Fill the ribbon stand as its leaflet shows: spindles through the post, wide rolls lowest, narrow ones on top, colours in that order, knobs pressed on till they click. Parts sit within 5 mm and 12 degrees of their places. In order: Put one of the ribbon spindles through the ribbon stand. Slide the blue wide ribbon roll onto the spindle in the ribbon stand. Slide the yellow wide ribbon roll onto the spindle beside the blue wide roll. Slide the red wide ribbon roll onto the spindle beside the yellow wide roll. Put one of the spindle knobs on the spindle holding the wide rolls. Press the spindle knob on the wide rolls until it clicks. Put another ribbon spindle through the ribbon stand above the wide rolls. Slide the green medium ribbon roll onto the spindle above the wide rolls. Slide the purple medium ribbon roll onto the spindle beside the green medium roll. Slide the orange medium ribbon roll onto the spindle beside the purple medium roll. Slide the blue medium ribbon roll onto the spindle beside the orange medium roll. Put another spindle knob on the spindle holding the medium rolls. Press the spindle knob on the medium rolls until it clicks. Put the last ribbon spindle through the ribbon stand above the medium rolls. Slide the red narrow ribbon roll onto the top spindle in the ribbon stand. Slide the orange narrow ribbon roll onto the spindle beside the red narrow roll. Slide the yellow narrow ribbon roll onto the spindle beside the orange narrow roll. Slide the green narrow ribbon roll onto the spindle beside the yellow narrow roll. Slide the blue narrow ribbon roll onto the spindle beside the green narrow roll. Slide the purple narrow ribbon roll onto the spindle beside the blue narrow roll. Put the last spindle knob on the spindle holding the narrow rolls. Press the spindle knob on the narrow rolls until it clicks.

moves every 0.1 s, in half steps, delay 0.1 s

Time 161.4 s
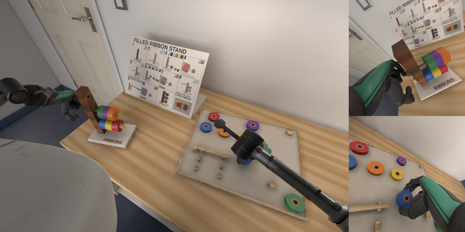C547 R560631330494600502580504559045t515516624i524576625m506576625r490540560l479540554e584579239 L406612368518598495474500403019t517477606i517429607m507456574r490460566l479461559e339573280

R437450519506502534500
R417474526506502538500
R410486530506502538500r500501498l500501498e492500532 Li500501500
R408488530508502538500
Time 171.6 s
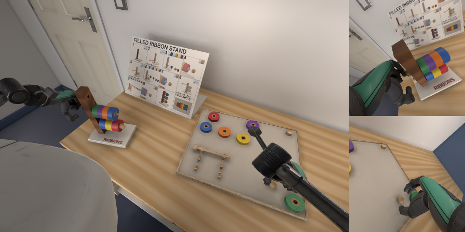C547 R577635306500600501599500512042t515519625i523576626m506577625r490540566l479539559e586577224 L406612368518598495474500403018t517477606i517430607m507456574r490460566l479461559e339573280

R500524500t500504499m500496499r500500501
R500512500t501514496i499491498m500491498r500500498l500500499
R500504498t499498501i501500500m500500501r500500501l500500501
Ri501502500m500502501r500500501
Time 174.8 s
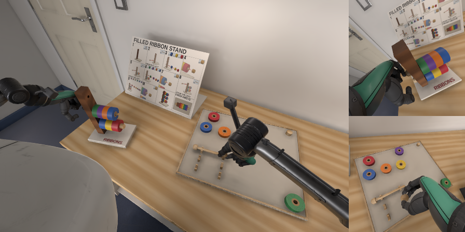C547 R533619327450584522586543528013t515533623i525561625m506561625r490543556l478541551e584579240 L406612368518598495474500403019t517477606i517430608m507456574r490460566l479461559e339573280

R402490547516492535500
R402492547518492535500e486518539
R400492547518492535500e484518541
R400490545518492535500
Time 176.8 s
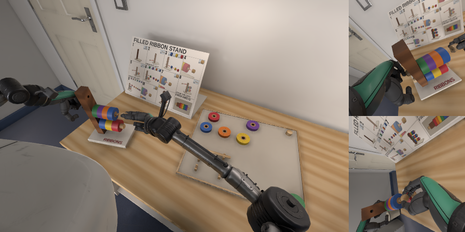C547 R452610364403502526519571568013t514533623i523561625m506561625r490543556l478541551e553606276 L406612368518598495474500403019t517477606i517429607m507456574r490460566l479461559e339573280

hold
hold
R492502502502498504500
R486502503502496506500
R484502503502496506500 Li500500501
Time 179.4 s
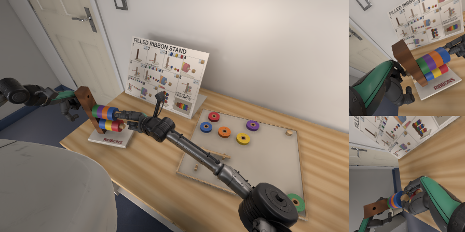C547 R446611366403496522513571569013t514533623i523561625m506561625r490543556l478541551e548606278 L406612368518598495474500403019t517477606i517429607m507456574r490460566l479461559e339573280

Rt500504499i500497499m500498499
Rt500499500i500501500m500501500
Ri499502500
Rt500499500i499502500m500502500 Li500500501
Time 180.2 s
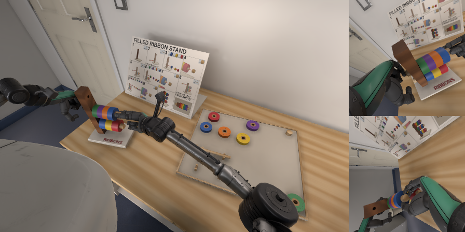C547 R446611366403496522513571569028t514526624i523568625m506569625r490542557l478540552e549606278 L406612368518598495474500403019t517477606i517429608m507456574r490460566l479461559e339573280

Rr500499504l500500504 Li500500499
Rr500499506l500500502
Rr500499505l500500502
R502500500t500499501r500499503
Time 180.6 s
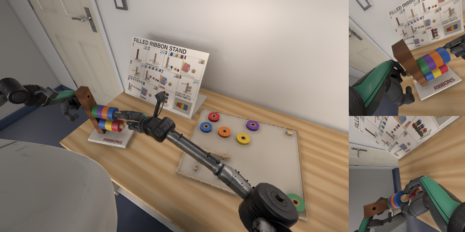C547 R446611366403496522513571569031t515524624i523570625m506570625r490540564l478539557e549606278 L406612368518598495474500403019t517477606i517429607m507456574r490460566l479461559e339573280

R512500497500502498500r500500502l500500502
R522500493498504496500
R529496487498506496500l501500502
R527492485498506496500
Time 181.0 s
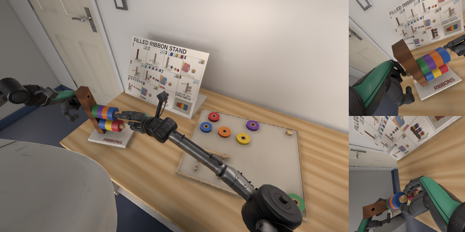C547 R449611365403498524516571569032t515523625i523570625m506570625r490540566l478539558e550606277 L406612368518598495474500403019t517477606i517429607m507456574r490460566l479461559e339573280

R513484481
R499478480
R489482485
R486490493
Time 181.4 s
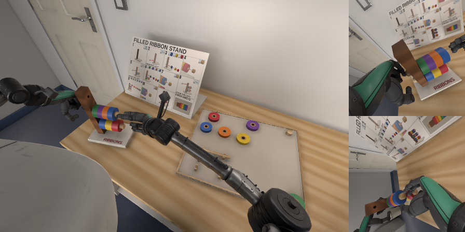C547 R451608361403500526519571568032t515523625i523570625m506570625r490540566l479539560e553606275 L406612368518598495474500403019t517477606i517429607m507456574r490460566l479461559e339573280

R488494497
R490496500 Li500500501
R492496502 L502498498
R492496502 L504498498
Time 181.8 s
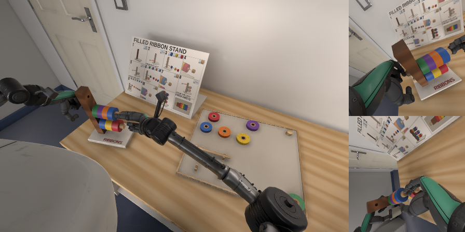C547 R449607361403500526518571568031t515523625i523570625m506570625r490540566l479539560e551606276 L406612368518598495475500403019t517477606i517429608m507456574r490460566l479461559e339573280

R490494500i500500501e496492508 L506498498
R488492499m501500501 L508500498
R488492499m501501501 L510500496i500501499
R484494499i501502501 L512500497
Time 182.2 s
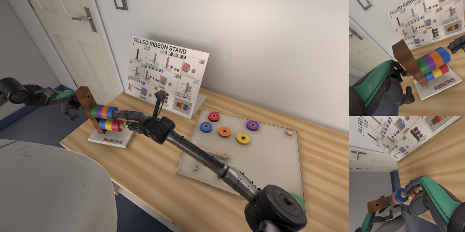C547 R448606361404501527519571568030t515523625i523568625m506569625r490540566l479539560e551605277 L406612368518598496476500403019t517477606i517429608m507456574r490460566l479461559e339573280

R482496499 L514498497
R480496497m500502501 L516498495
hold
R482496497i500503501
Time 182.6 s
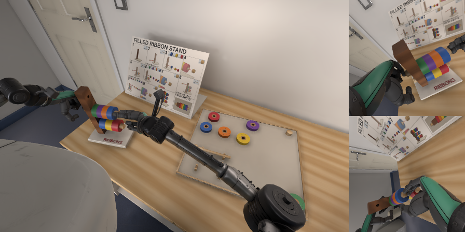C547 R448606362404501528520571567030t515523625i524568625m507569625r490540566l479539560e551605277 L406612368518598496476500403019t517477606i517429608m507456574r490460566l479461559e339573280

R486498497m500503502 L512498497
R492498498i501504501 L510498498
R498500496i501504500 L506498498502504500500i501502499
R506500496m500503501 L502498500
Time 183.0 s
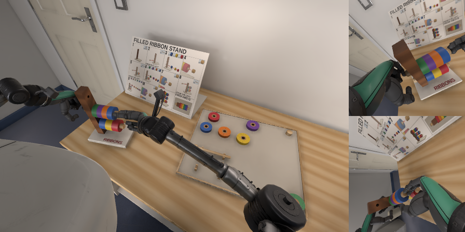C547 R448606361404501527520571568032t515523625i524570626m507570626r490540566l479539560e551605277 L406612368518598495476500403019t517477606i517429608m507456574r490460566l479461559e339573280

R514506499 L500498500
R520510503i500499500
R517520513i499498500m500499499
R507524522m500498499
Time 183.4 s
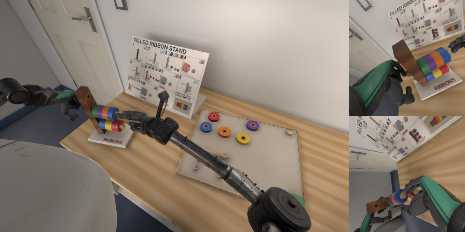C547 R451607362403500526518571568034t515523625i524571626m507572626r490540566l479539560e553605275 L406612368518598496475501403018t517477606i517430607m507456574r490460566l479461559e338573280

R487520521 Li499500500
R473510517
R470502509
R476500505
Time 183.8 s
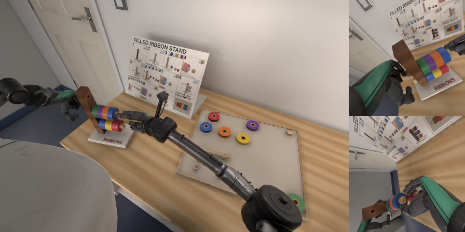C547 R447611366403500526518571568032t515523625i523570625m507570625r490540566l479539560e549607278 L406612368518598496475501403018t517477606i517430607m507456574r490460566l479461559e338573280

R486498503
Li500499501
hold
hold
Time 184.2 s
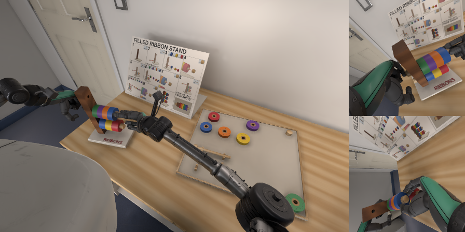C547 R445611366403500526518571568032t515523625i523570625m507570625r490540566l479539560e547607279 L406612368518598496475501403019t517477606i517430608m507456574r490460566l479461559e338573280

hold
Rt500506500i500495500m500495500
hold
Rt500506500i500495500m500495500
Rt500505500i500495500m500495500
Rt500502500i500495500m500495500
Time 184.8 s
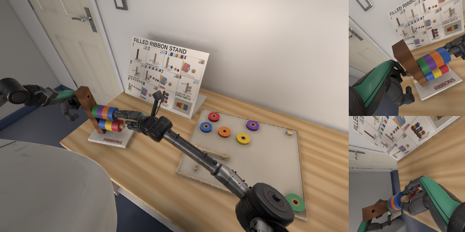C547 R445611366403500526518571568021t515529625i523565626m507565625r490540566l479539560e547607279 L406612368518598496475501403019t517477606i517430608m507456574r490460566l479461559e338573280

Rt500499500i500494500m500495500
Ri500494500m500500499 Li500500499
Ri500494499
Rt500506498i500498499m500497499
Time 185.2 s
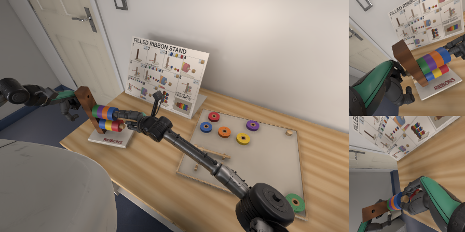C547 R446611366403500526518571568017t515528625i524559626m507561626r490540566l479539560e547607279 L406612368518598496475501403019t517477606i517430608m507456574r490460566l479461559e338573280

Rt501513497i499498499m500494499r500500498l500500498
Ri499498499r500500497
Rt501512497i499496498m499494498r500500497l501500497
Rt501512497i499495498m499493497r500500497
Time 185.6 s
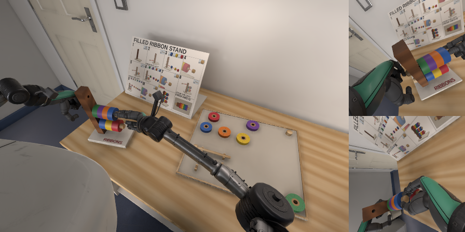C547 R445611366403500526518571568014t515530625i523558626m507561626r490540565l479539558e547607279 L406612368518598496475501403019t517477606i517430607m507456574r490460566l479461559e338573280

R504500498r500500497l501500498
R506500498t501513496r500500497l500500498 Li500499501
R508500498i499495498r500500497l500500498 Li500500501
Rt501515496i499494498m500492497r500500497l500500498e508492500
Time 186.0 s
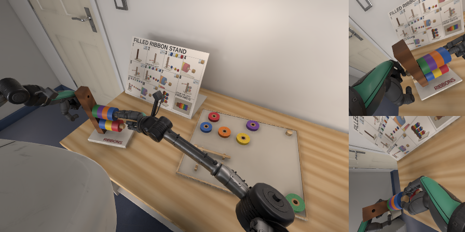C547 R445611366403500526518571568014t515531625i523558625m506561625r490540561l479540555e547607279 L406612368518598496475501403019t517477606i517429607m507456574r490460566l479461559e338573280

Rt501516495i499493497m500491496r500501497l500501498
R508500500l500501498
hold
Ri498493498r499501499l500501499
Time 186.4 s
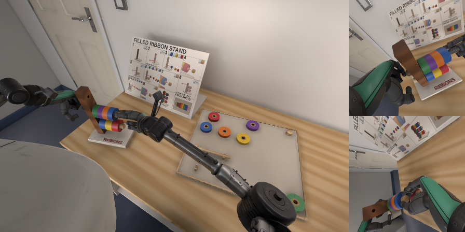C547 R445611366403500526518571568013t515531624i524558625m506561625r490541557l479541552e548606279 L405612368518598496475501403019t517477606i517429608m507456574r490460566l479461559e338573280

Rt501512496i499495498m499493497 Lt500497500i500503500
Rt500504499i500498499m500498499r501500500 Lt500495500i500505500
Rt500499500i500501500m500501500r501499501l500499501 Li500505500
Rt500499500 Li500503500
Rt500499500i500502500m500502500 Lt500498500
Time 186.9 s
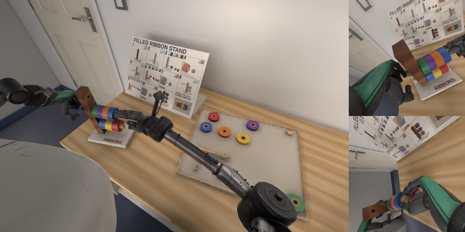C547 R446611366403500526518571568017t515528625i524559625m506562626r491540558l478540552e548606279 L406612368518598496475501403011t517472606i517434608m507456574r490460566l479461559e339573280

Rt500499500i500503500m500502500 Lt500502500i500502499
Rt500495500i500507500m500506500r500500501l501500501 Lt500498499i501505498m500500498r500500498l500500499
Rt500489499i500512500m500510499r499500503l500500503 Lt501495497i502508496m500500497r500500497l500500497
Rt500486500i500516501m500514500r499499504 Lt501494498m500500497r500500497l501500497
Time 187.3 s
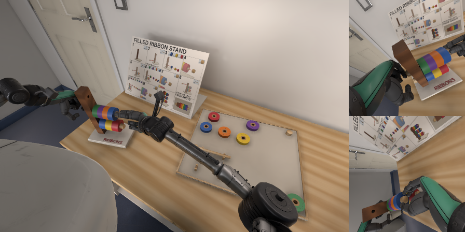C547 R447611366403500526518571568030t515523625i524567625m506569625r491540559l479540554e548606279 L406612368518598496475501403007t517470605i518439606m507456573r490460564l479461558e339573280

Rt500487500i500516500m500514500r500498503l500500503 Lt500501501i499496502m500500502r500500502l500500502
Rt500493500r500500502l500500503 Li498492503m500500502r500500502l500500502
Rr500500502l500500502 Li498492503r500500502
Rt500499500r500500502l500500502 Li499495502m499500501l500500501
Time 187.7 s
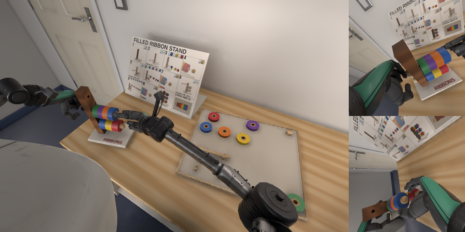C547 R447611366403500526518571568056t515511624i524582625m506582625r490539563l478540557e548606279 L406612368518598496475501403010t517470606i517434608m507456574r490460566l479461559e338573280

Rr500500502
hold
Rr500501502l501499501 Li500501500
L496498500i500502499
L484494503
R504500498 L470482507i500502499
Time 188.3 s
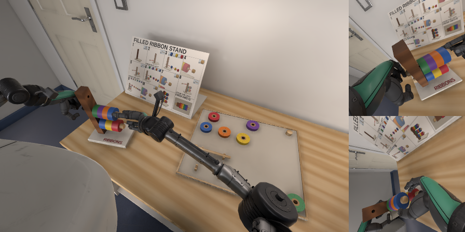C547 R447611366403500526518571568057t515511625i524583625m506583625r490540566l479539559e548606279 L405611368518598496475501403011t517471606i517433609m506457574r490460566l478461560e338573279

R518500493500500498500 L478452505i500502499
R541498490 L494418502
R569492487500498492500 L510394498500502502500e511478523
R589486488503494486500 L518388497i500501500e515474527
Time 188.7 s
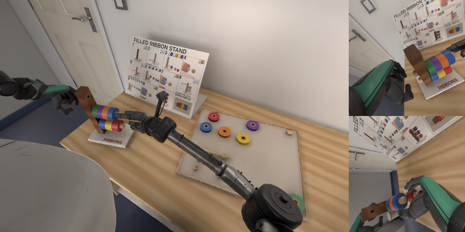C547 R450611365403501526519571568057t515511625i524583625m506583625r490540566l479539559e551606277 L402603369518598496475501403010t517471606i517434608m506457574r490460566l478461560e338572279

R596474497503490476500 L536394494500502504500
R594466507504488468500 L559412487502502504500
R592458512504486462500 L583444482502504504500
R589456514504486462500 L599478477502504504500
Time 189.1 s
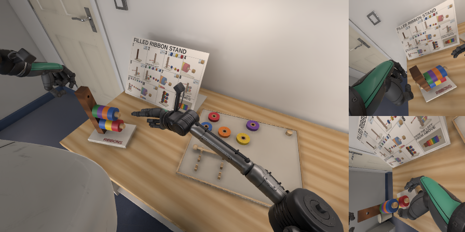C547 R471606364404518520527565571057t515511625i524583625m506583625r490540566l479539559e564594272 L410581368515599497473501404010t517470606i517435608m506457574r490460566l478461560e344566288

R587456514504488462500 L609508473502504504500
R587458514504488462500 L609526473502504504500e536490542
R587456514504486462500 L607536473
R585456514504486462500 L605538475502502504500
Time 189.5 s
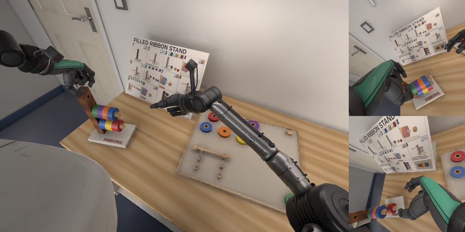C547 R489598366410542512536555575057t515511625i524583625m506583625r490540566l479539559e567585271 L432583362512599497470501405010t517470606i517435608m506457574r490460566l478461560e352564298

R586456512504488462500 L607540473502504504500
R586458512504488462500e502454504 L605542473
R584460512504488462500e500454504 L605542473502504502500
R578460512504488464500e498458504 L605540475502502502500
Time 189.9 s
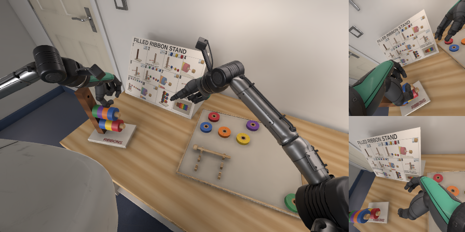C547 R504591368421560506540545580057t515511625i524583625m506583625r490540566l479539559e568578272 L450590358510599497469501405010t517470606i517435608m506457574r490460566l478461560e360564305

R566468509503490470500 L605542475502502504500
R556472509503492474500 L605542473502504504500e582500540
R544478506503494480500 L605542473e586500534
R534482504501494484500 L605538473502504502500e589500528
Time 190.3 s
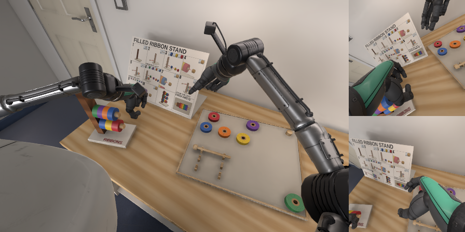C547 R518585370435576502543534584057t515511625i524583625m506583625r490540566l479539559e567571273 L471599353507600498467500406010t517470606i517435608m506457574r490460566l478461560e376564314

R518490501 L605540473502502502500
L603540473502502502500
L603542475502502502500
L603542475502504504500e604510505
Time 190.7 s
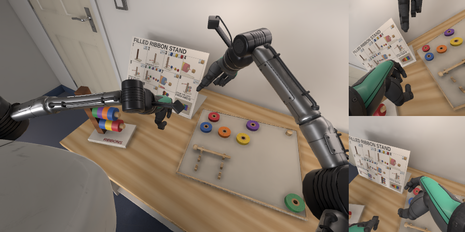C547 R523583370440580501542531585057t515511625i524583625m506583625r490540566l479539559e567569273 L493607347505600499465500406010t517470606i517435608m506457574r490460566l478461560e395565319

L605540473502504504500e606508497
L603540473502504502500e605512489
L597540477504502502500e599516481
L585544478504502502500e587518478
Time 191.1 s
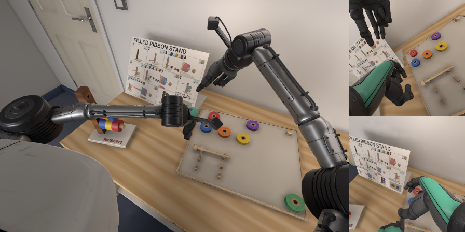C547 R523583370440580501543531585057t515511625i524583625m506583625r490540566l479539559e567569274 L514615342502600499462500407010t517470606i517435608m506457574r490460566l478461560e417568319

L563548483
L540552492500502500500
L518546499500502500500e516534493
L506534498e504538496
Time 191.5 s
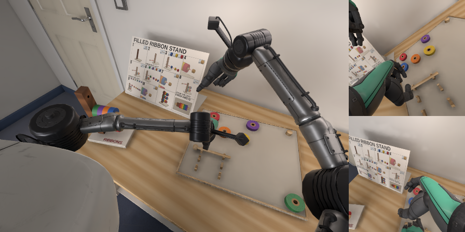C547 R523583370440580501543531585057t515511625i524583625m506583625r490540566l479539559e567569274 L527625339500600500461500408010t517470606i517435608m506457574r490460566l478461560e431572315

L500520498e500528498
hold
hold
hold
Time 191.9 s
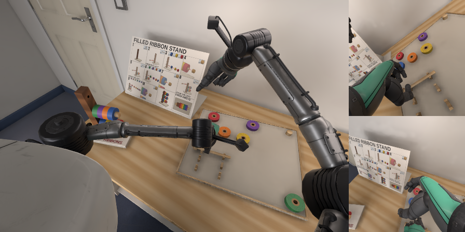C547 R523583370440580501543531585057t515511625i524583625m506583625r490540566l479539559e567569273 L528630339500600500461500408010t517470606i517435608m506457574r490460566l478461560e432577314

hold
L500518500
L500536500
L502552500e504536494
L502550500e502544492
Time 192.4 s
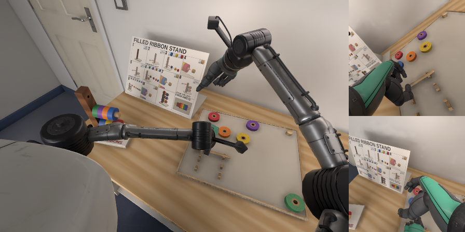C547 R523583370440580501543531585057t515511625i524583625m506583625r490540566l479539559e567569273 L528635339500600500461500408010t517470606i517435608m506457574r490460566l478461560e432581314

L500542500
L498528500
L500514500
hold
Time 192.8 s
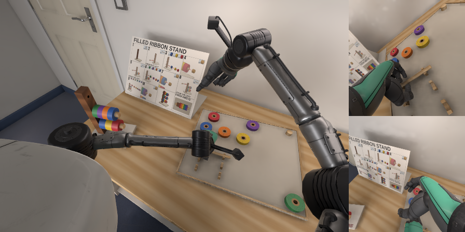C547 R523583370440580501543531585057t515511625i524583625m506583625r490540566l479539559e567569273 L528642339500600500461500408010t517470606i517435608m506457574r490460566l478461560e432586313

L500500498
hold
hold
hold
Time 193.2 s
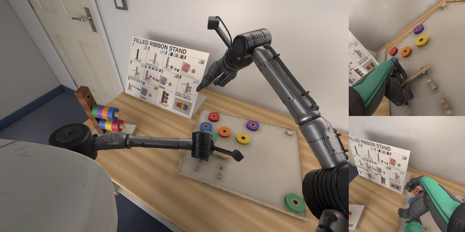C547 R523583370440580501543531585057t515511625i524583625m506583625r490540566l479539559e567569273 L528643339500600500461500408010t517470606i517435608m506457574r490460566l478461560e432586313

Lt500498500i500503500
Lt500496500i500505500
Lt500496500i501505500
Li501506500
Lt500498500i501506500
